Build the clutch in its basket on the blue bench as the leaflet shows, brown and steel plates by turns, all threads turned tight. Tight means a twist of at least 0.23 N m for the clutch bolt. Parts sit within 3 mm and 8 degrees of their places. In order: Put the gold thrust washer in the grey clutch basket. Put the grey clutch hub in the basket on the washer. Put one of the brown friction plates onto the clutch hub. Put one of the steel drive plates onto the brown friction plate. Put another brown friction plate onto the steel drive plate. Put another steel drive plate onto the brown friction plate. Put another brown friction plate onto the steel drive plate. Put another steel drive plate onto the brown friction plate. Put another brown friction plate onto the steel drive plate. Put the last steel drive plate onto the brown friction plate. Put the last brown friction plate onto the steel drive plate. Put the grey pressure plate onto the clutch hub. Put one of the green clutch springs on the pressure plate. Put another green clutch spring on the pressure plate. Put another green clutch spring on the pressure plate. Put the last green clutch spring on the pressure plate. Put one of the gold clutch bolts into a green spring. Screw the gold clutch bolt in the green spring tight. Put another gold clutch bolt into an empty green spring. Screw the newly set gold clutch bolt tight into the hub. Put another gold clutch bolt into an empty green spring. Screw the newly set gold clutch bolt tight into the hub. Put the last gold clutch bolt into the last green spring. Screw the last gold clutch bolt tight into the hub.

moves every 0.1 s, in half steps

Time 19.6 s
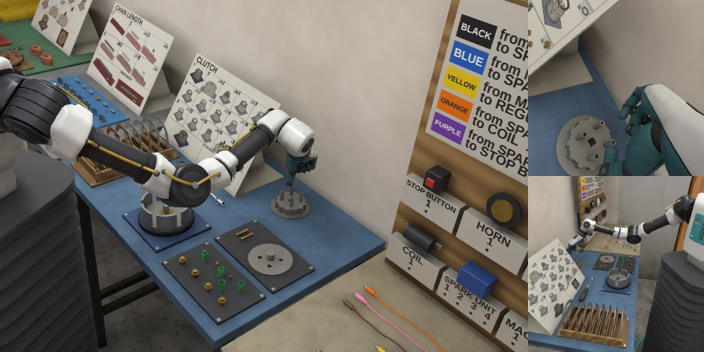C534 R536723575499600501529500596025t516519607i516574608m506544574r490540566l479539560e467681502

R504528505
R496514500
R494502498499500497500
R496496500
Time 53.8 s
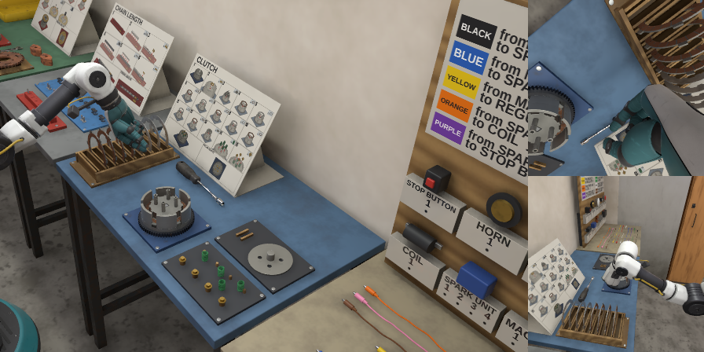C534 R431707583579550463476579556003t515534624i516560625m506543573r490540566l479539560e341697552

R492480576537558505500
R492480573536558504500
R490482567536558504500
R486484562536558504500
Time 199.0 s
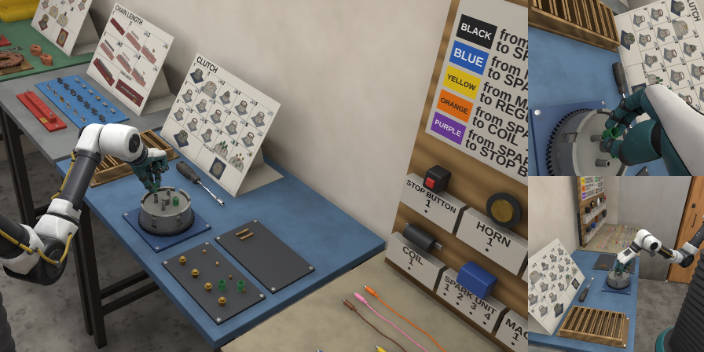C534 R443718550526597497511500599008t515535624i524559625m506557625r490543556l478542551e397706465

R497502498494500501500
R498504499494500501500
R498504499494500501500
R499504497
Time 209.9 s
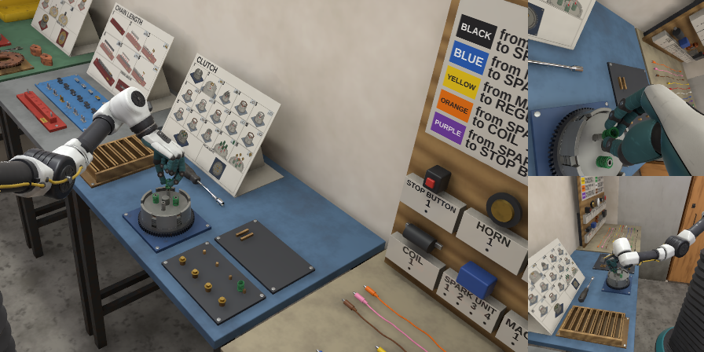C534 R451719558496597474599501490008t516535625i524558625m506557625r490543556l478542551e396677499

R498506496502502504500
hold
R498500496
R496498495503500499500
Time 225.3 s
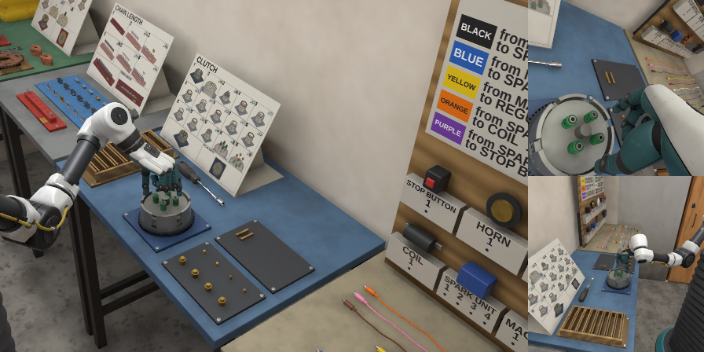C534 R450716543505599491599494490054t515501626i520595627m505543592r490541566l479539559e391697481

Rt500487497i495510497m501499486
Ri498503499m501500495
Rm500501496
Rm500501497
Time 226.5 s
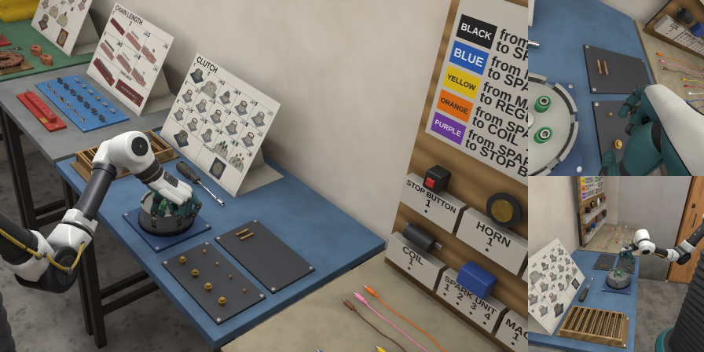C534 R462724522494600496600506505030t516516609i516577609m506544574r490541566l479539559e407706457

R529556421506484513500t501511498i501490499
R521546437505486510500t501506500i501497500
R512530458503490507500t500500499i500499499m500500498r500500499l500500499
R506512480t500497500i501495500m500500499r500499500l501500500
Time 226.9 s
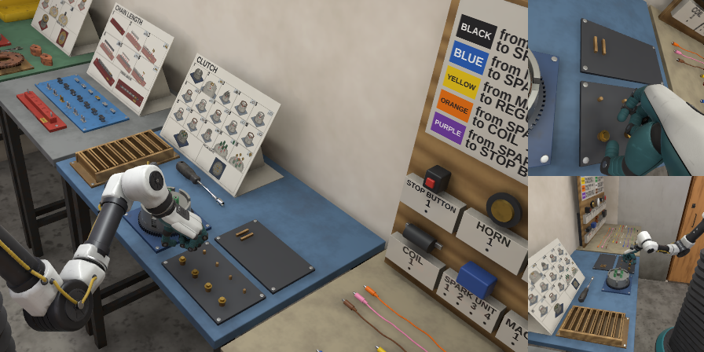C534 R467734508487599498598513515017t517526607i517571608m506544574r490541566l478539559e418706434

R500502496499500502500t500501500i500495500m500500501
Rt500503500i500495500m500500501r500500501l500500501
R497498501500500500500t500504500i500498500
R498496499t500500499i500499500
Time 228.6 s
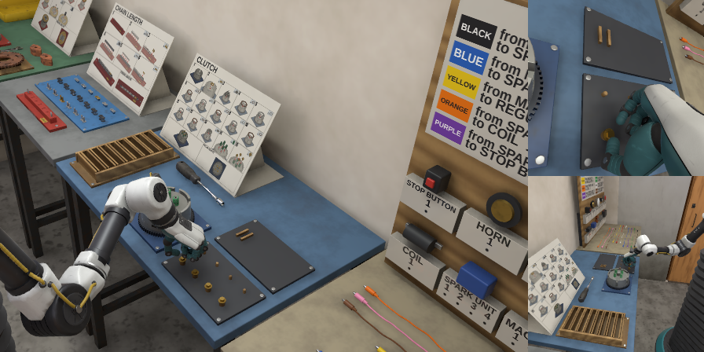C534 R467741508486599498598514516009t518530606i518564607m506543575r490540566l479539559e417706433

R496516500t499503500i500497500
Rt500502499i500498499
R498500499t500501500i500499500m500500501
Rt500501500i500498500m500501500
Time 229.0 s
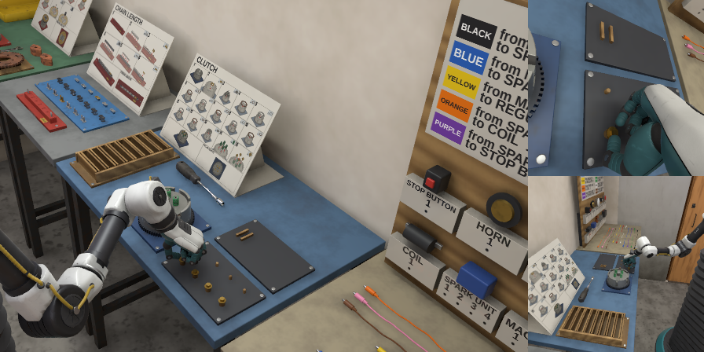C534 R467743508486599498598514516006t518532606i518562607m506543574r490540566l479539559e416707432

Rt500502501i501496501m500500501
Rt500503501
Rt500504500i501495500
Rt500503500i500495500
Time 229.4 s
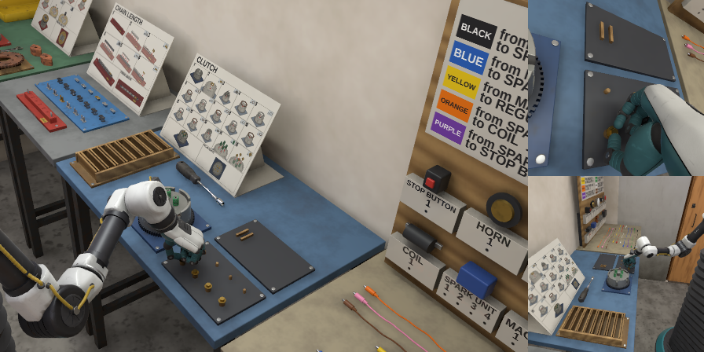C534 R467743508486599498598514516000t518536606i519557608m506543575r490540566l479539559e416707432

Rt500502500i500495500
Rt500498499i500499499
R497498501t501502497i501497497m500500498r500500499l500500499
Rt501505496i501495496m500500497r500500497l500500497
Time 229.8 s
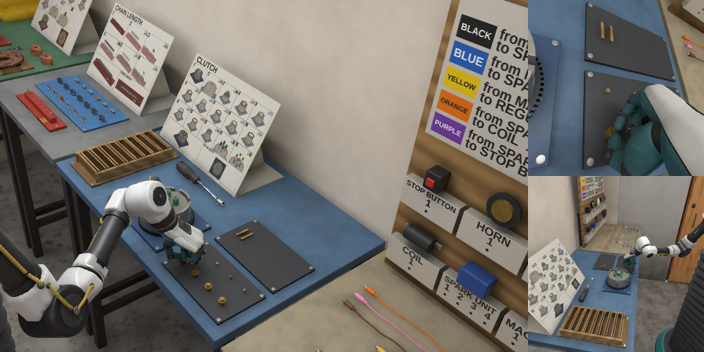C534 R467743508486599498598514516000t518535606i519555607m506543573r490540565l479539559e416707432

Rt501506497i501495497m500500497
Rt500507497i501494497m500500497r500500497l501500497
Rm500500497r500500497
Rm500500497l501501498
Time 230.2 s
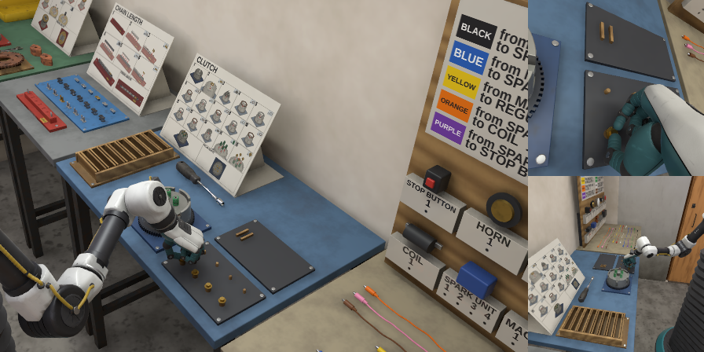C534 R467743508486599498598514516000t518535606i519555608m506543569r490540561l479539555e416707432

Rt501507497i501493497m500500497r500500497l500500498
R497488501
R497472501m500500497r500501497l500500498
R496456502500494500500
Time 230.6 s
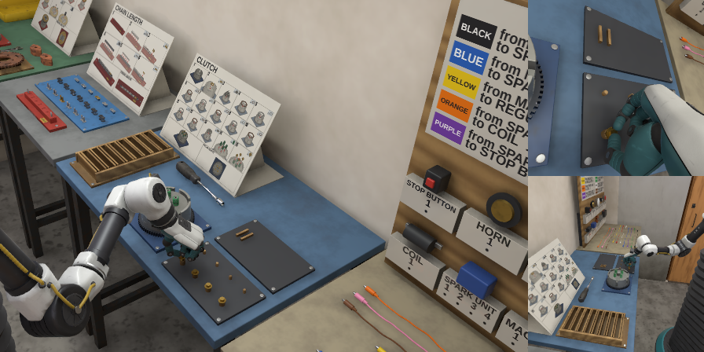C534 R467739508486599498598514517000t518535606i519555608m506543566r490540558l479540553e417706432

R495450508500486500500m500500497l500501498
R492452516500470500500
R487460527500450500500m500501498r500501499l500501499
R484466537499434502500
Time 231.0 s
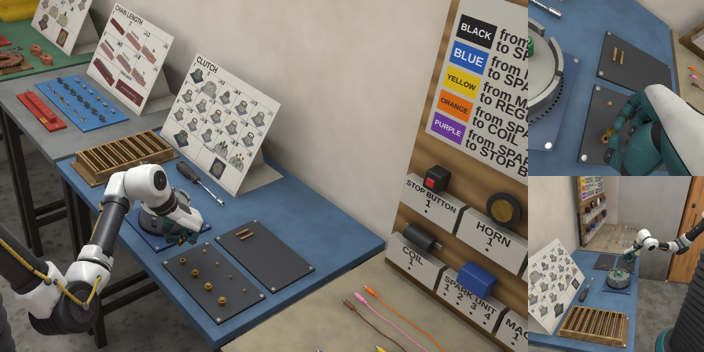C534 R465731512487599494589514543000t518535606i519555608m506544563r490541557l478541551e421704432

R482466543500424500500
R481464545500422500500m500501499r499501499l500501500
R479464544500422500500
R479464544502422501500
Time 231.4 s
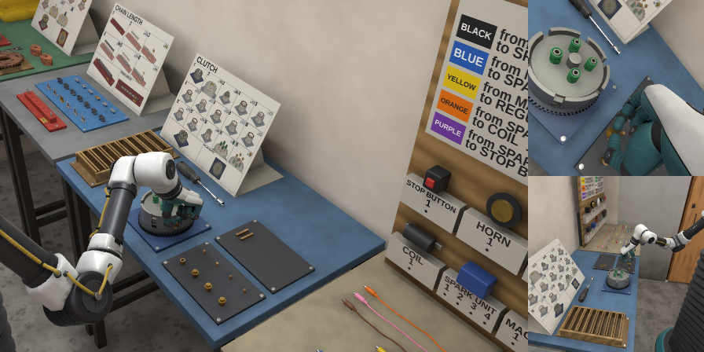C534 R462724521493599487553515584000t518535606i519555608m506545562r490542556l478542551e427700435

R480464542502422501500
R479468544500422500500
R475476543500422500500
R469486545499422502500
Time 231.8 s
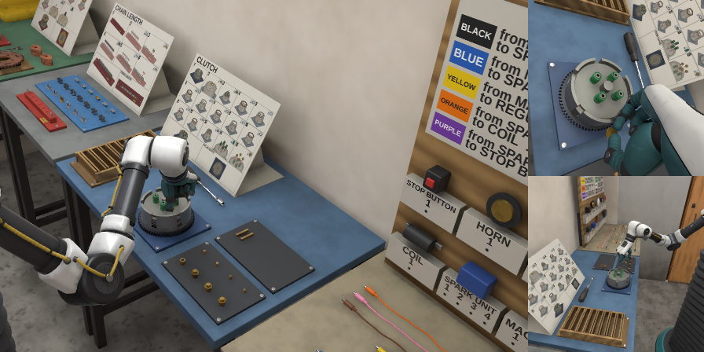C534 R458719530501599485498515599000t518535606i519555608m506545562r490542556l478542551e431696444

R468494546500422500500
R466498547500422500500
R464500546500422500500
R465498544500422500500
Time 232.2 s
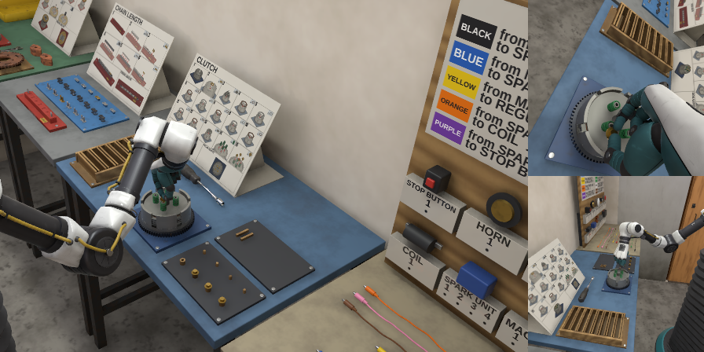C534 R451719540508599487445516582000t518535606i519555608m506545562r490542556l478542551e427694460

R465498544500420500500
R467498541500424500500
R469498537501432498500
R477500528501448498500
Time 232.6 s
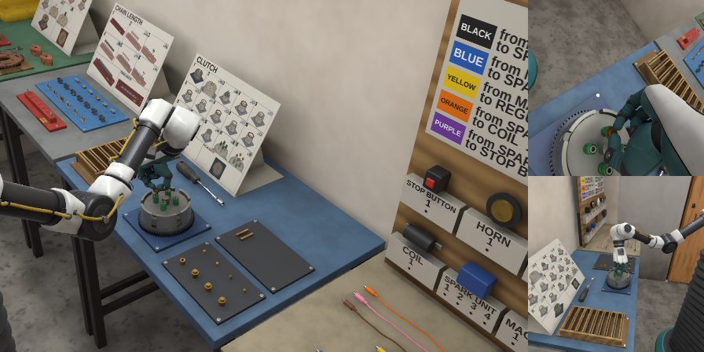C534 R445720549514599493412515544000t518535606i519555608m506545562r490542556l478542551e421686479

R485508516500468500500
R492508505500484500500
R496504500
hold
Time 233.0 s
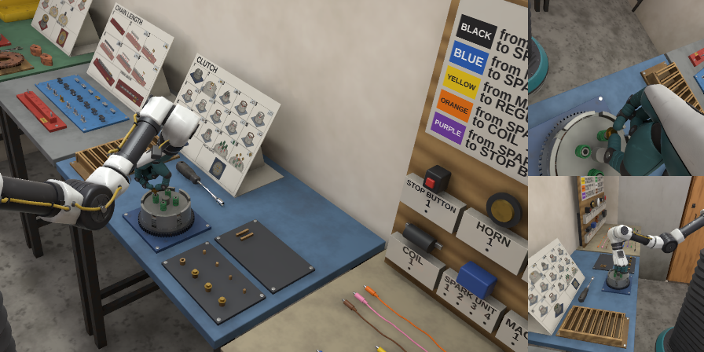C534 R444722550514599494407515534000t518535606i519555608m506545562r490542556l478542551e419684483

hold
hold
R497496501501500503500
R499498502500500504500
R500500500498500506500
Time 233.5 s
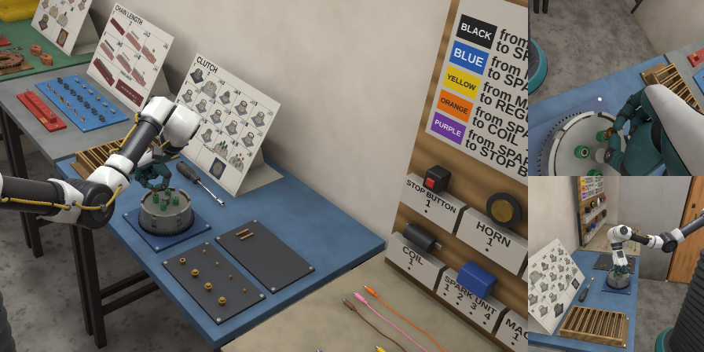C534 R444722551513599494407514534000t518535606i519555608m506545562r490542556l478542551e419683484

R498502499500502507500
R498500499
R498500499
R497502498
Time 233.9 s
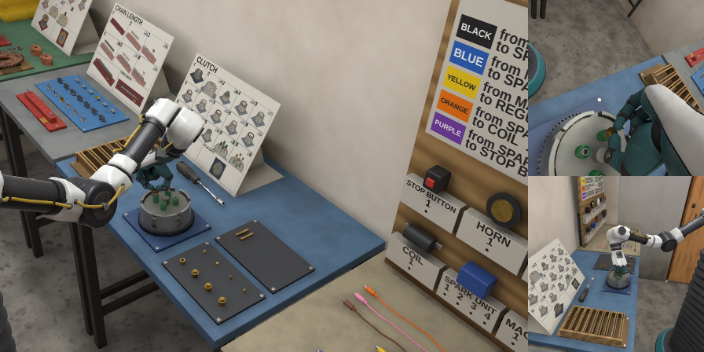C534 R444723551509599494407511535000t518535606i519555608m506545562r490542556l478542551e420682484

R497502498
hold
R498502499
hold
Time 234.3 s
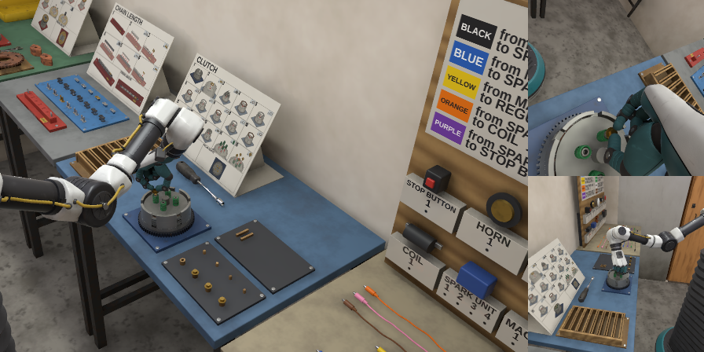C534 R444723551509599494407511535000t518535606i519555608m506545562r490542556l478542551e420682484

hold
R497498498493500496500
R495494497489500491500
R496496500491500492500
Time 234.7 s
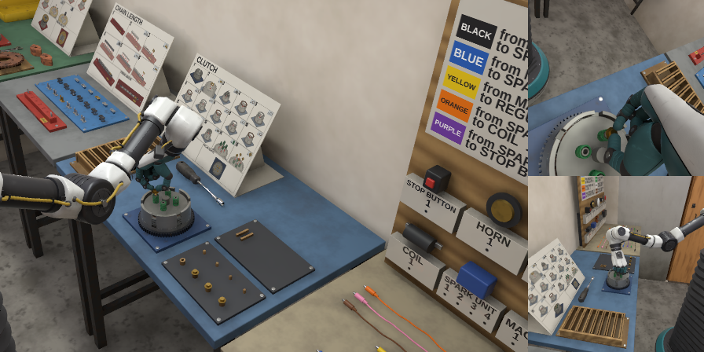C534 R444723551512599490407515534000t518535606i519555608m506545562r490542556l478542551e419681486

hold
R496496500
hold
R495498497
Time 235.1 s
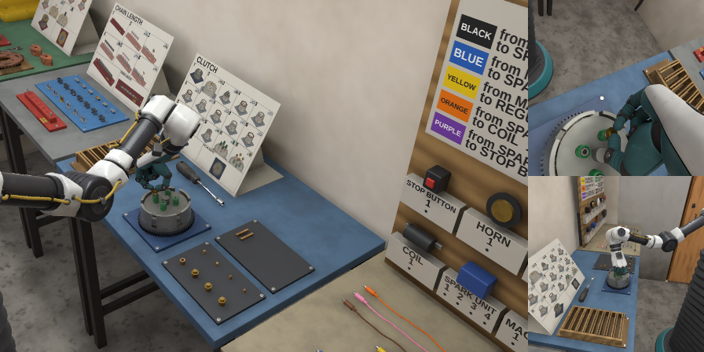C534 R444723551514598489408517534000t518535606i519555608m506545562r490542556l478542551e418681487

hold
R496498495
R498496496
R500496496
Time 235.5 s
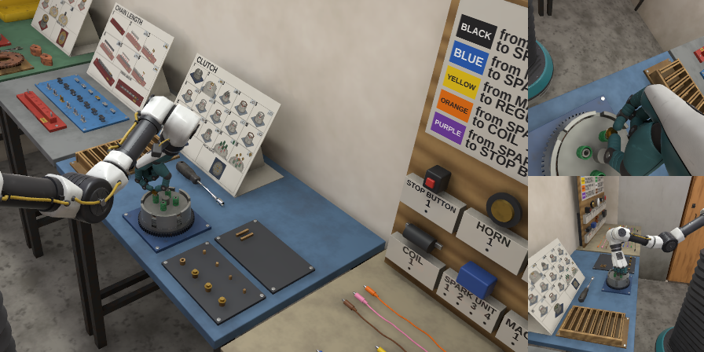C534 R444723551514598489408517534000t518535606i519555608m506545562r490542556l478542551e418681486

R501496498
hold
R500498500
R497498501
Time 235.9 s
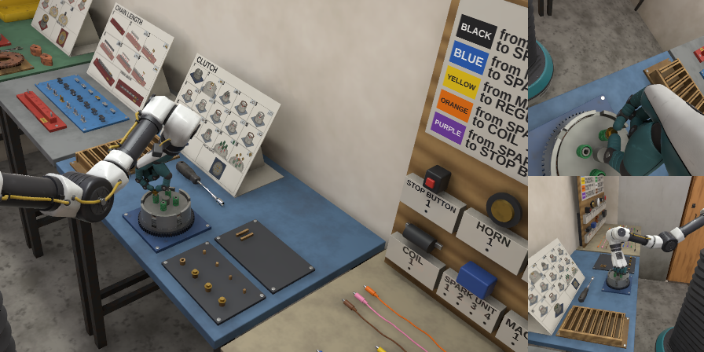C534 R444723551514598489408517534000t518535607i519555608m506545562r490542556l478542551e418681487

hold
hold
hold
R497498498
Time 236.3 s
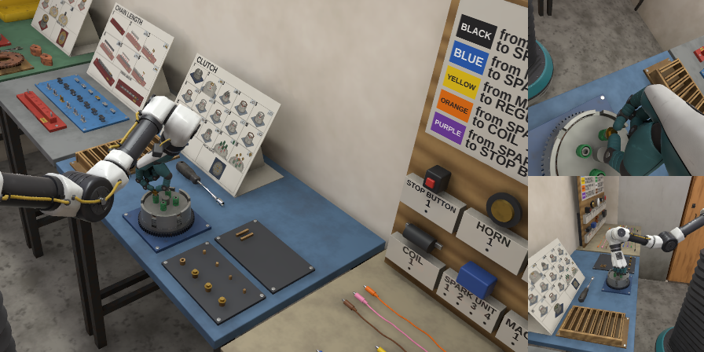C534 R444723551514598489408517534000t518535607i519555608m506545562r490542556l478542551e418681487

hold
R497498498
hold
hold
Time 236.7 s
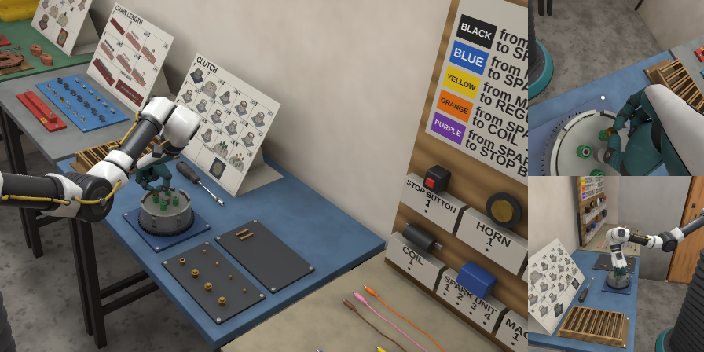C534 R444724551514598489408517534000t518535607i519555608m506545562r490542556l478542551e418681486

hold
hold
hold
R495496497
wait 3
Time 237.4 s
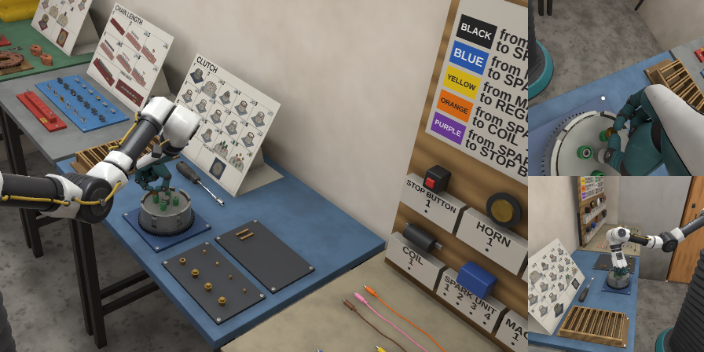C534 R444724551514598489408517534000t518535607i519555608m506545562r490542556l478542551e418681486

R498500496
R498502496
R498502499
Rt500509496i501493496r500501500
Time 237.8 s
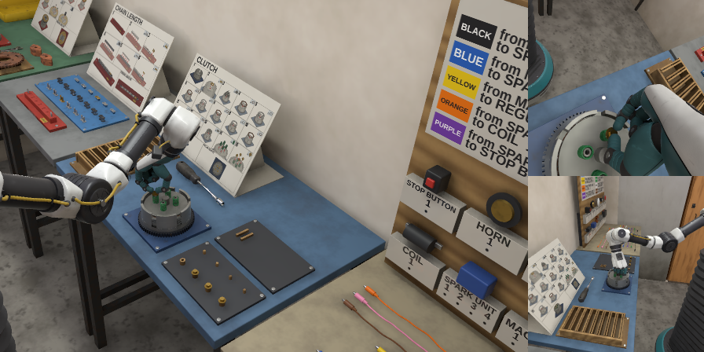C534 R444724551514598489408517534000t518534607i519555608m506545562r490542556l478542551e418681486

R497498498
hold
R497498498500502500500t501510495i502492495m500500501
R498498499500522500500t501512494i502490494
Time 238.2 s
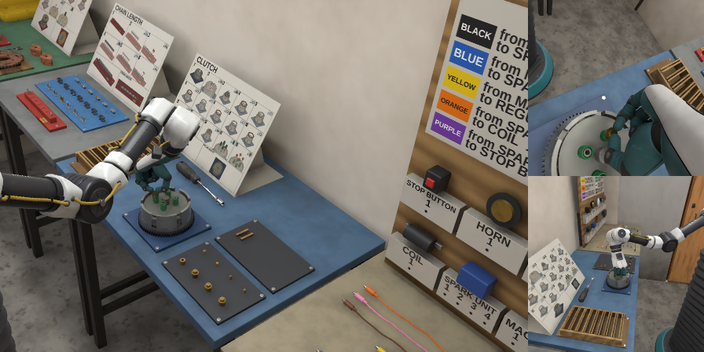C534 R444724551514598489408517535000t517535607i519555608m506545562r490543556l478542551e418681486

R500498500500546500500t501513493i502489493
R501498498500576500500
R504498498500598500500
R504498498500608500500
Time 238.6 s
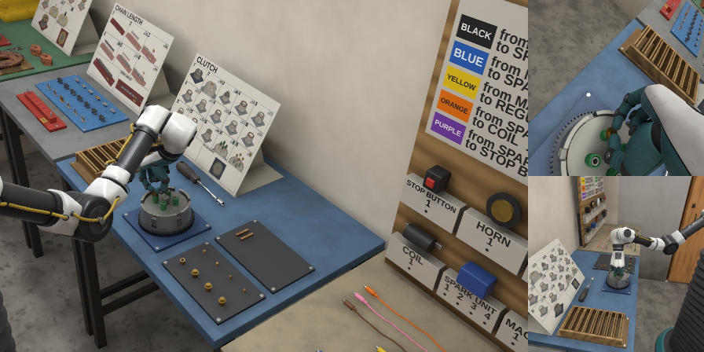C534 R444724551506598483436517575000t517535607i521554608m506545563r490543556l478542551e418689477

R502498497500610500500
R502498497501610498500
R502498497501612498500
R500498496501612498500
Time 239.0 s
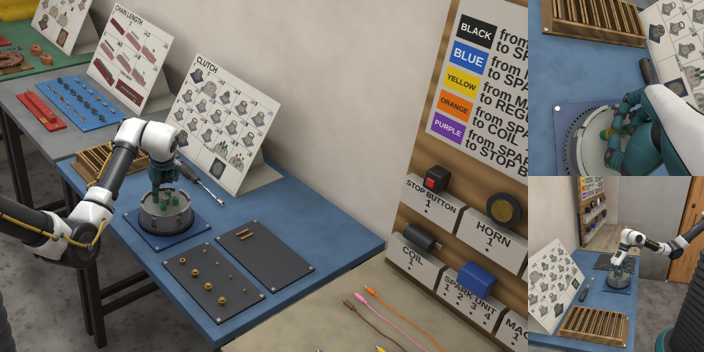C534 R445724550492598484509517598000t517535607i521554608m506545563r490543556l478542551e412698469

R500498496500610500500
R499498494500610500500
R499498494501612498500
R497498493501612498500
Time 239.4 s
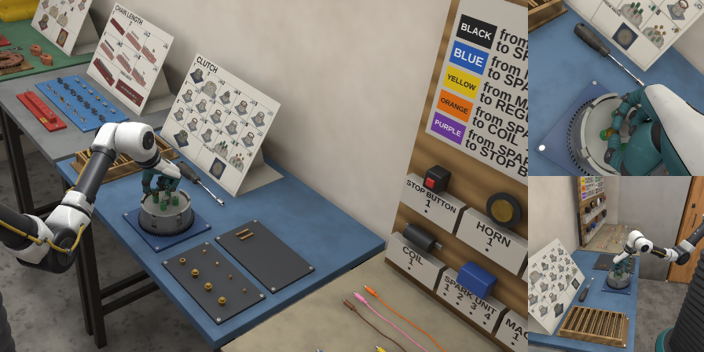C534 R445724549483598495576517563000t517535607i521554608m506545563r490543556l478542551e401702471

R497498493498610499500
R496498495498610499500t502513492i500490494
R496498495498608499500
R496498495498590499500
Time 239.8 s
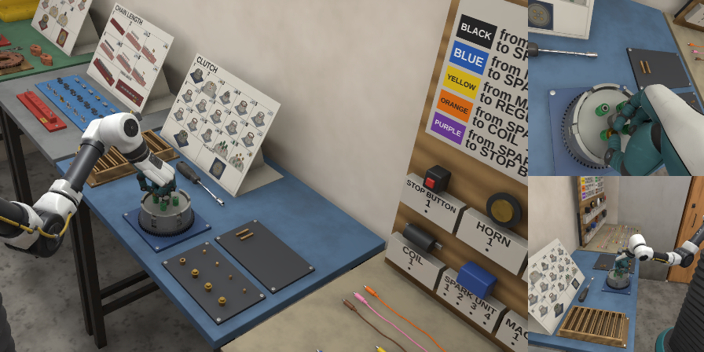C534 R445724549484598508598517490000t517534607i519554608m506545563r490543556l478542551e393698479

R496496495498566499500t502510495i502493496
R498496496500536500500t500504499i500497499
Rt500499500i499501500
Rt500496500i499504500
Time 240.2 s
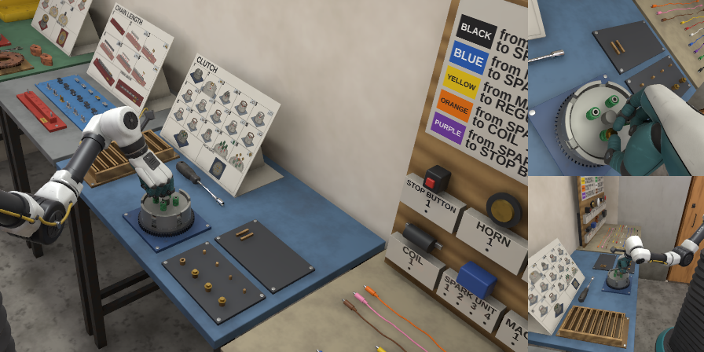C534 R445724549487598513590517461001t517534607i519554608m506545563r490543556l478542551e393695483

R498496499t500495500i499506500
Rt500496500i499506500
Rt500500499m500499505r500500503l500500503
Rt500502499m500498507r500500504l501498505
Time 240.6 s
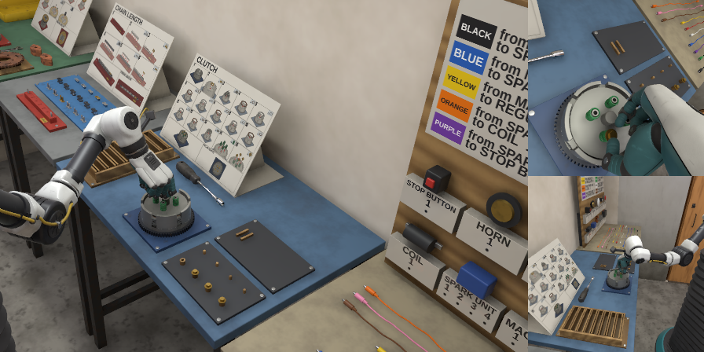C534 R445724549487598513590517461008t517530607i518561608m506545564r490543557l478542552e393695483

Ri500501500m500498508r501496505l500499503
R497496501496480500500m500500506r500498505l501498504
R495498504488444500500m500500502r500500503l501499504
R494498506488414500500m500501502r500501503l501499503
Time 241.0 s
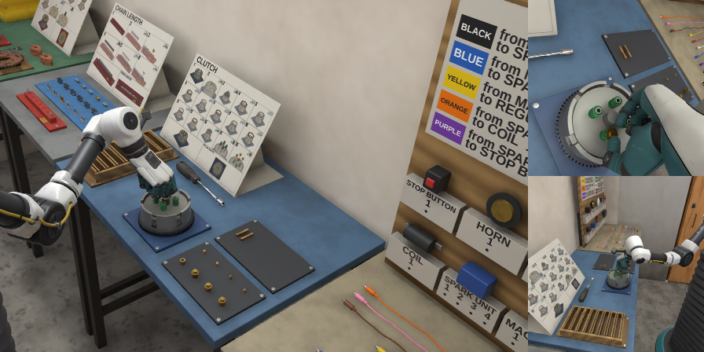C534 R444724549485599506596516477006t517532606i518562608m506543573r490541563l479539558e393696483

R498498503494396498500r500500502l500500502
R500496500499388497500
R500496500502384497500r500499501
R498496503503382495500
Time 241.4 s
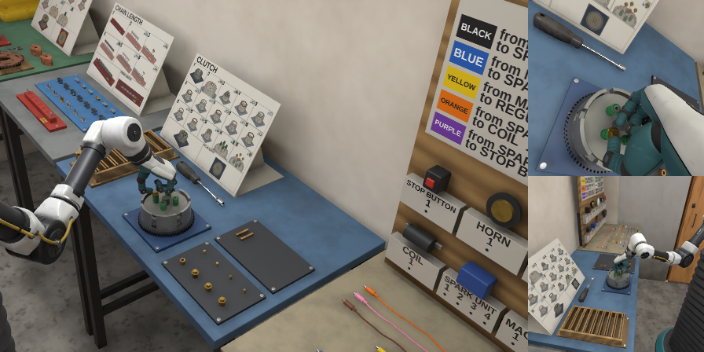C534 R445724549488599492584515552007t517532606i518562608m507544574r490540565l478539559e396701474

R496498502505382496500
R496498502504382498500
R496496502504382500500
R496494502503384502500
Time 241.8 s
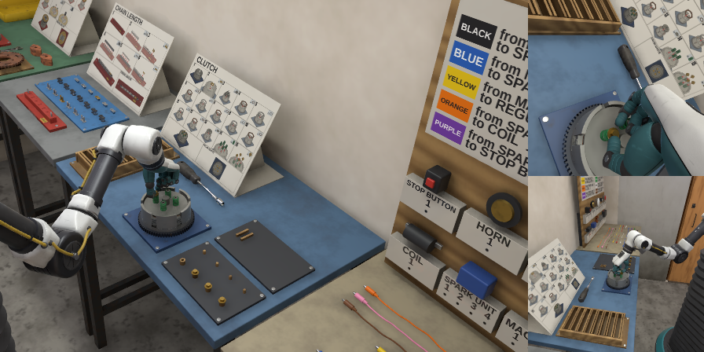C534 R445725550499599488515512598007t517532606i518562608m507544574r490540566l478539559e409701466

R496496500503382502500
R496496500503382502500t500505500i500495500
R496496500504384505500
R494494498504390505500i500495500
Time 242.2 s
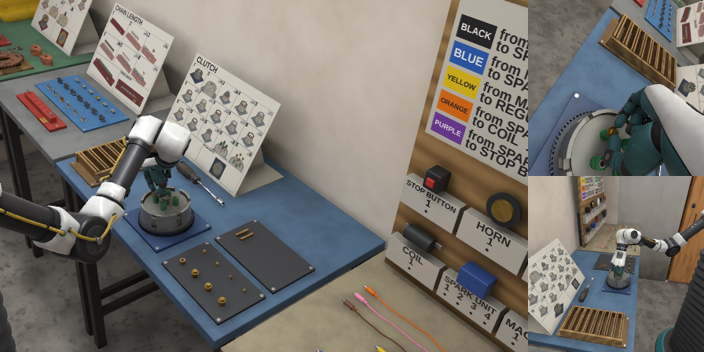C534 R445725551507600493436510576003t517534606i518559608m507544574r490540566l478539559e420692472

R494494498502404504500t500499499i500498498
R494496498501438503500t501501498i501497498m500500499r500500499l500500499
R496496500499484502500m500500497r500500498l501500498
R499496497500534500500t501503499i501497499r500500497l501500497
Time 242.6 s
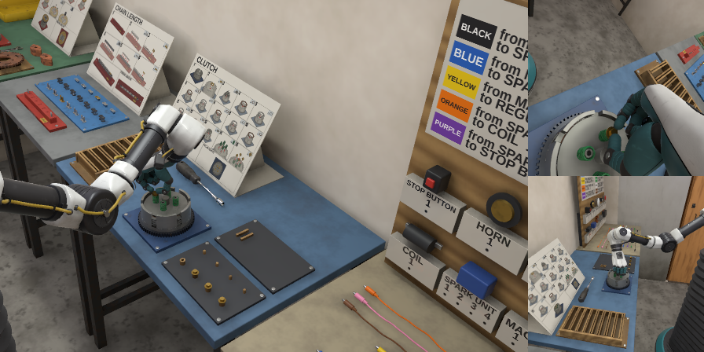C534 R444725551507600497409507541000t518534605i519555606m507544572r490540565l479539559e421685481

R500496496500578500500t500505499i500497499m500500497r500500497
R500496496500604500500t500506498i500496498m500500497l500500498
R499496497500612500500t501507497i501494498m500500497r500501498l500501498
R499498497500614500500i501493497m500500497r500501498
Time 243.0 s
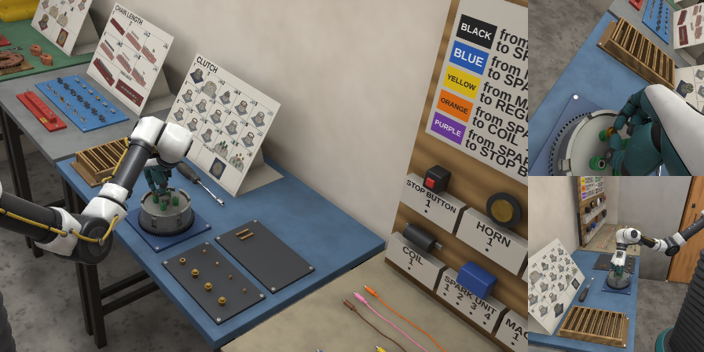C534 R445724551503600493453508588000t517535606i519556607m507544568r490540562l479540556e419695468

R498498496501614498500t502508496r500501498l500501498
R498498496501614498500t502509496i502492496m500500498r500501498
R496498495501614498500
R495498497500614500500t502510495i502491495m500501498r499501498l500501498
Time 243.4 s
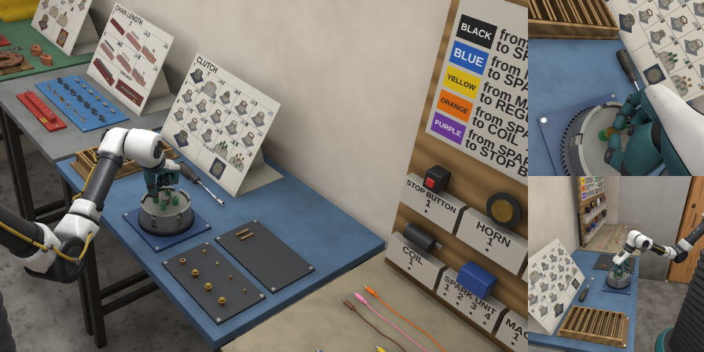C534 R445724550497600493534507594000t517535607i520556608m507544566r490541559l479541554e406704464

R495498497500612500500t502511494i501490494
R492498497498612499500
R492498497498614499500t502512493i499489493m500500499r500501498l500500499
R491498499498614499500
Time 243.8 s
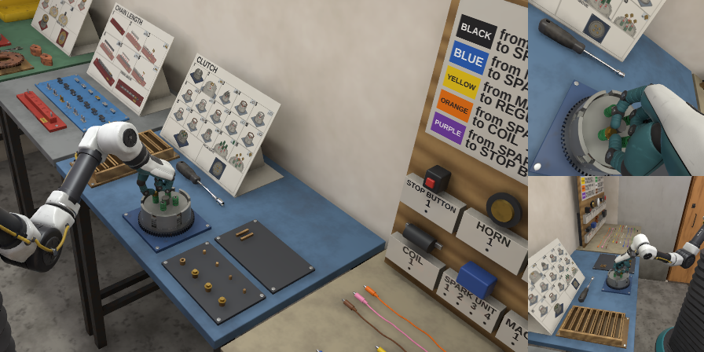C534 R445724549493600498591508540000t516535607i524555608m507545564r490542557l478542552e392702473

R492498502498614499500
R492498502498602499500
R493496500497580498500t505512494m500500499
R496496500498532499500t503506497i495495497
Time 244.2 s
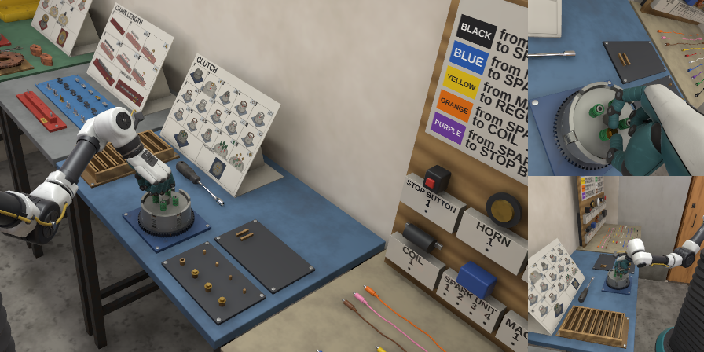C534 R444725549493600502595507470000t515536606i526554607m507545564r490543556l478541551e390694485

R497496501498470499500t500499500i498499499m500500501
R500498500500418500500t500497500i501502500m500500501
R498498499500392500500t500495500i504503500
R500496500500382500500t500497500i504505500r500500501
